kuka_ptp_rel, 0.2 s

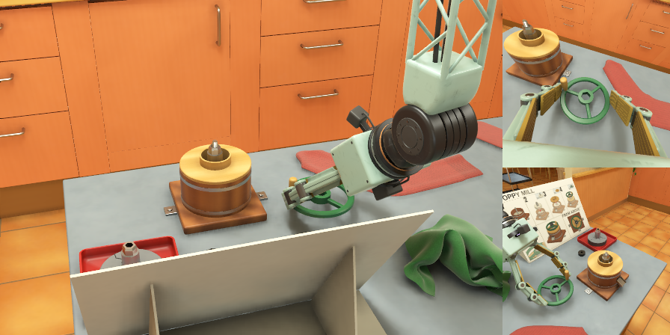R joints -20 48 134 7 -47 0, 773 239 55, 69 16 -71, 23 -97 1, 123. Torso joints 156. Camera -110 643 706, 81 -25 -53, -29 -96 1

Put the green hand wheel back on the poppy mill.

PTP_REL {A1 -0.82, A2 -3.38, A3 -1.65, A4 -0.53, A5 5.28, A6 -0.83}
GRIP(112.4)
